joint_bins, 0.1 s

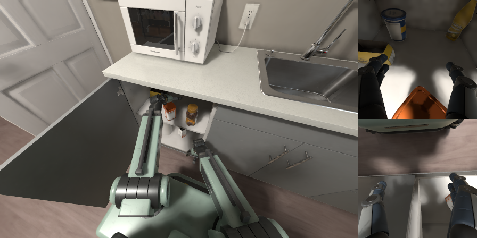R joints -33 67 6 -6 -63 -55, 403 35 370, 11 -4 -99, 0 100 -4, 126, tips 0 -75 146, 12 74 147, -12 74 147. L joints 22 91 8 28 -38 59, 654 339 663, 85 3 -53, 6 -100 4, 122, tips 0 70 146, 12 -69 146, -12 -69 146. Torso joints 272. Camera 31 29 1237, 59 24 -77, 38 -93 0

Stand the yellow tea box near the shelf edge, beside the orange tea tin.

128 128 128 128 128 128 255 128 128 128 128 128 128 128 128 128 123 127 131 104 132 156 246 128 128 128 128 128 128 128 128 128 128
